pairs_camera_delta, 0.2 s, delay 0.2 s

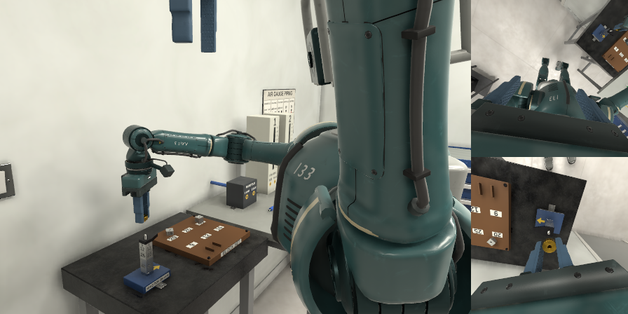R -246 156 866, -1 97 22, -15 22 -96, 25. L -47 -147 404, -1 97 22, 15 -22 96, 110. Base. Camera 1389, 1 -97 -22

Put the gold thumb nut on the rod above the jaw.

R: position x=+4 y=+21 z=+5 rotation rx=+0.1 ry=-12.7 rz=-2.9 grip=-25 | L: position x=+0 y=+0 z=+0 | base forward=+0 left=+0 turn_left=+0.0
